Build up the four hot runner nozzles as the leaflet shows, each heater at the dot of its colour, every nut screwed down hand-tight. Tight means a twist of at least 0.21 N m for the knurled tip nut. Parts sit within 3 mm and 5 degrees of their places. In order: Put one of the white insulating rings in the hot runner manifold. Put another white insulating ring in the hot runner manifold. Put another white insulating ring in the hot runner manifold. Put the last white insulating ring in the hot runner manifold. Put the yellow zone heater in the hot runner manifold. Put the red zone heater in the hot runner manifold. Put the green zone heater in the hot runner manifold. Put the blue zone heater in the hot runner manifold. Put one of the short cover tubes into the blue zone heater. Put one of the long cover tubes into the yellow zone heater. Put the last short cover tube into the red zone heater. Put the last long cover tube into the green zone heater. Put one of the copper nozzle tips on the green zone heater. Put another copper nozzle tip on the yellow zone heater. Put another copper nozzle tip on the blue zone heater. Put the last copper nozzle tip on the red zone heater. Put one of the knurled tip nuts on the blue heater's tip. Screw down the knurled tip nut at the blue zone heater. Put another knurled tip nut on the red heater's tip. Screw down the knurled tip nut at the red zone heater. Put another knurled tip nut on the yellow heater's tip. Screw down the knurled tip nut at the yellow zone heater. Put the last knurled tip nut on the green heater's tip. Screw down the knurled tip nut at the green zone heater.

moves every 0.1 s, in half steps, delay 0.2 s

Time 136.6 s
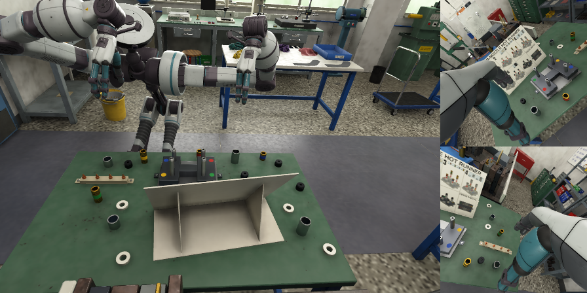C536 R407591465500600500488500401119t521486652i530630654m506630655e298563500 L526598486500600500513500599119t521514652i530370654m506370654e570620586

hold
B500501501
B501505502
B501509504
B502514506
B502519509
B503524511
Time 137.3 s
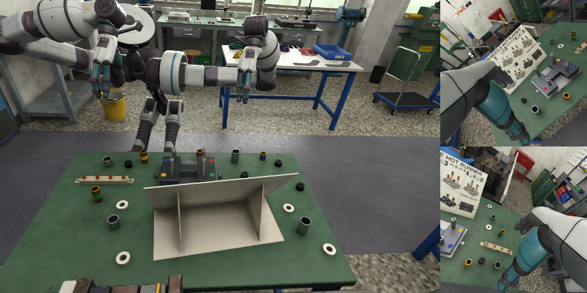C536 R409591465500600500488500401119t521486652i530630654m506630655e300563500 L528598486500600500513500599119t521514652i530370654m506370654e571620586

B503528512
B504531513
B504534515
B504536517
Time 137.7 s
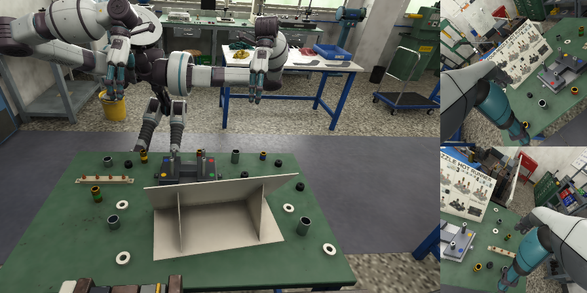C536 R422591463500600500491500400119t521486652i530630654m506630655e312563494 L541598487500600500510500599119t521514652i530370654m506370654e581620589

B504538517
B504539518
B504540518
B505540518
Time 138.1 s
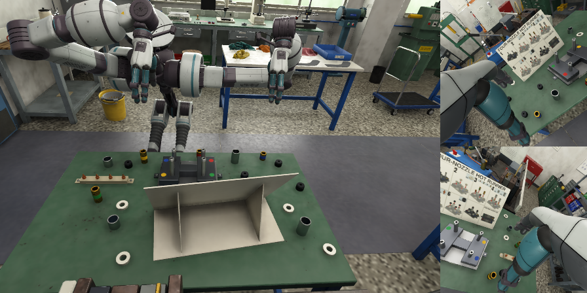C536 R444591460500600500495500400119t521486652i530630654m506630655e332563487 L561598490500600500506500600119t521514652i530370654m506370654e596620594

B505540518
B504539517
B504537517
B504534515
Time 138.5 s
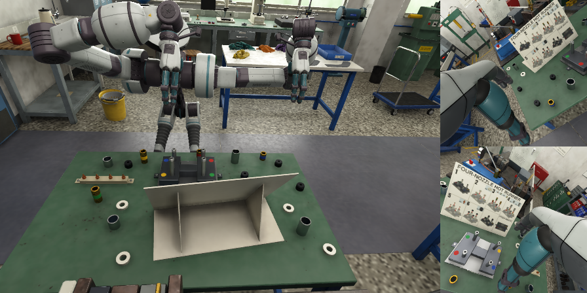C536 R468591459500600500500500400119t521486652i530630654m506630655e355563480 L583598495500600500500500600119t521514652i530370654m506370654e613620600

B504531514
B503528512
B503524511
B502520510
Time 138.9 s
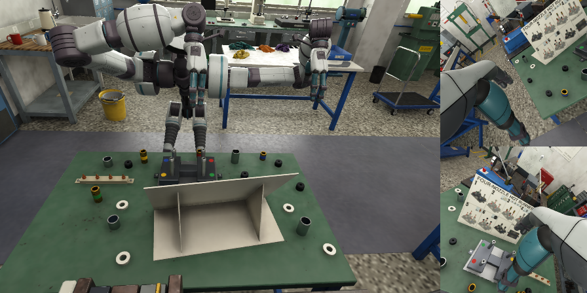C536 R489591459500600500505500400119t521486652i530630654m506630655e375563475 L602598500500600500496500600119t521514652i530370654m506370654e627620606

B502516508
B501511505
B501506502
hold
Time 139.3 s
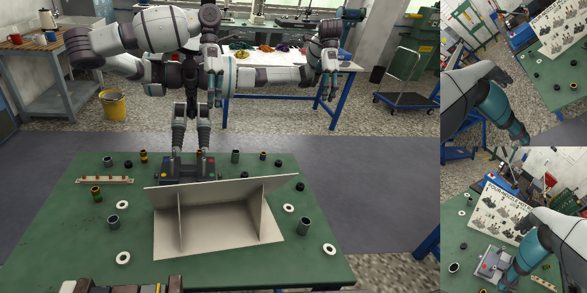C536 R501591459500600500508500400119t521486652i530630654m506630655e387563472 L614598504500600500493500600119t521514652i530370654m506370654e636620610

hold
hold
hold
hold
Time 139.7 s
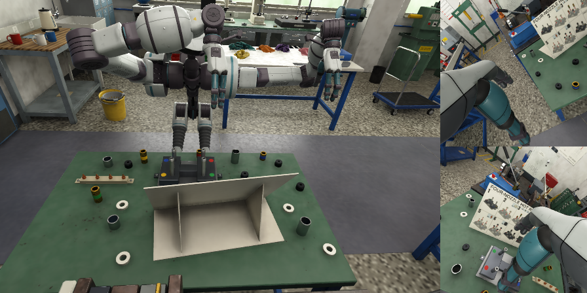C536 R503591459500600500508500400119t521486652i530630654m506630655e389563472 L616598504500600500493500600119t521514652i530370654m506370654e637620611

hold
Ri499500500m500492500
Ri496500500m500468494
Ri493500499m501438471
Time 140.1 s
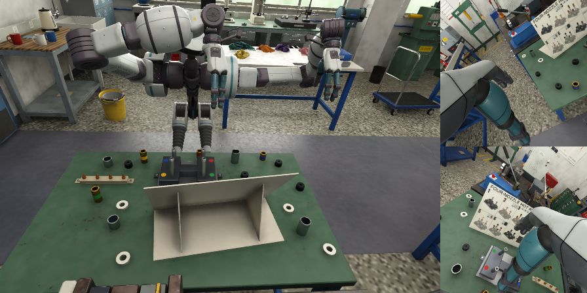C536 R503591459500600500508500400119t521486652i530630654m506630655e389563472 L616598504500600500493500600119t521514652i530370654m506370654e637620611

Ri493500499m502437445
hold
hold
Rm501497491
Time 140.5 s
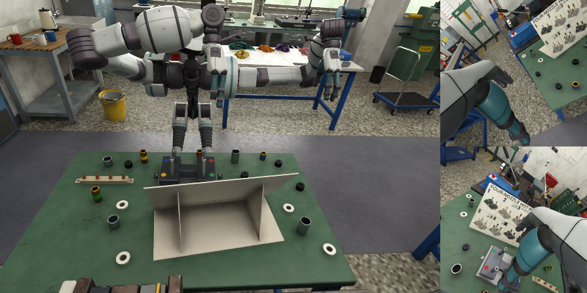C536 R503591459500600500508500400092t521486652i523629653m507568625e389563472 L616598504500600500493500600119t521514652i530370654m506370654e637620611

Rm501499493
hold
hold
hold
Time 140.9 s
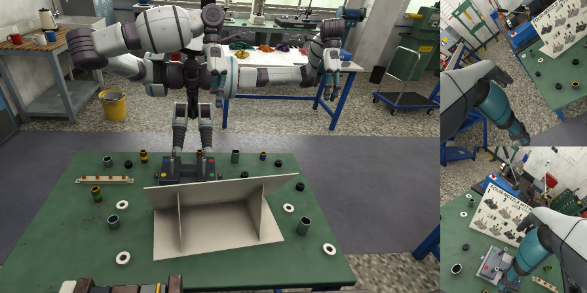C536 R503591459500600500508500400085t521486652i522629653m508555596e389563472 L616598504500600500493500600119t521514652i530370654m506370654e637620611

hold
Li499500500m500503500
Li497500500m500524497
Li494500500m501558479
Li493500499m502568450
Lm502547445
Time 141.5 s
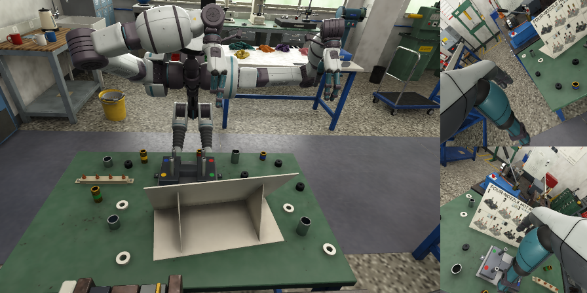C536 R503591459500600500508500400085t521486652i522629653m509555593e389563472 L616598504500600500493500600119t521514652i529370654m506377654e637620611

Lm502518462
hold
Lm500500495
Lm500500498
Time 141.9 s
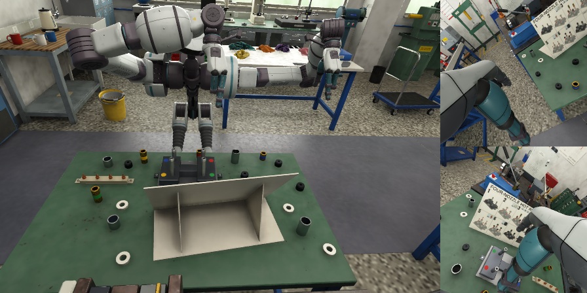C536 R503591459500600500508500400085t521486652i522629653m509555593e389563472 L616598504500600500493500600083t521514652i522374654m508445598e637620611

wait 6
L501502498
L504504498
L504504498499500502500
L504504498e501508498
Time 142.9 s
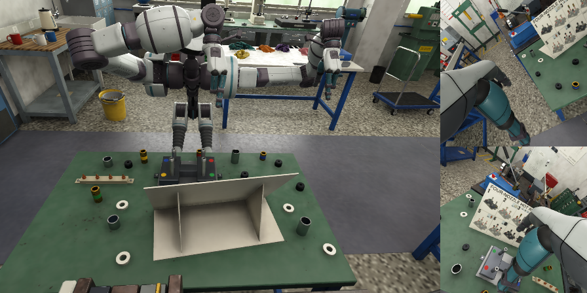C536 R503591459500600500508500400085t521486652i522629653m509555593e389563472 L616598504500600500493500600083t521514652i522374654m508446593e637620611

L505506496e501510494
L505506496501500503500e501508498
L506508494e501506498
L508508495e502510497
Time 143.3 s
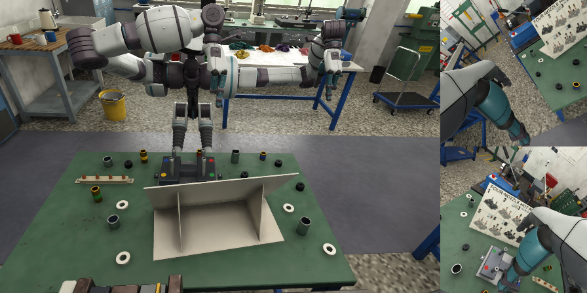C536 R503591459500600500508500400085t521486652i522629653m509555593e389563472 L617599503499600499493501600083t521514652i522374654m508446593e637621611

L508510495499500502500e501512498
L509510494e503512499
L510512492498500503500e501510498
Re501502498 L508512491e500512496
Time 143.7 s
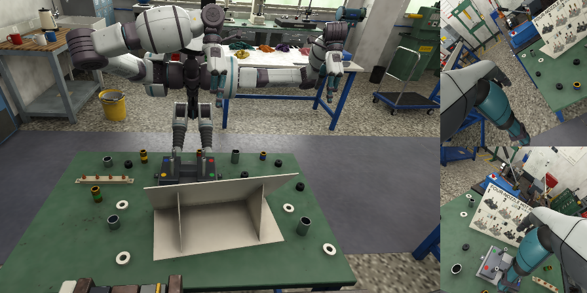C536 R503591459500600500508500400085t521486652i522629653m509555593e389563472 L618601502498600499493501600083t521514652i522374654m508446593e638623610

L508514491500498504500e500514493
L509512489e500510496
L511516490500500504500e499512497
L509516489e500514493
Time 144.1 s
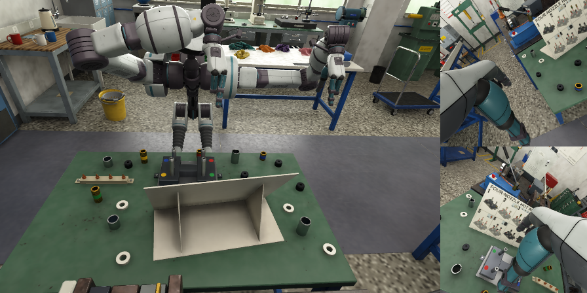C536 R503591459500600500508499400085t521486652i522629653m509555593e389563471 L619603500495600498493501600083t521514652i522374654m508446593e638626609

L508516486498500503500e501522491
L509516485498500503500e501520491
L509518485500502504500e501518491
L509518485500502504500e501518491
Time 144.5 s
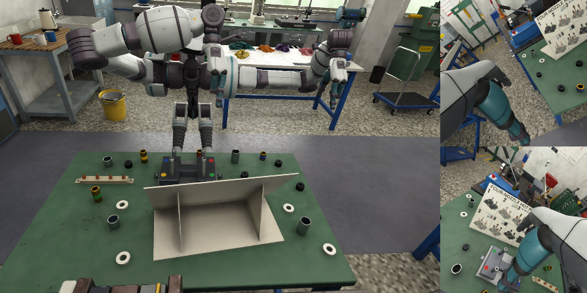C536 R503591459500600500508499400085t521486652i522629653m509555593e389563471 L621606498493600498492502600083t521514652i522374654m508446593e638629608

L508520484e501518491
L506522483500500504500e500518488
L505520480e501518491
L506520478498502503500e500518488
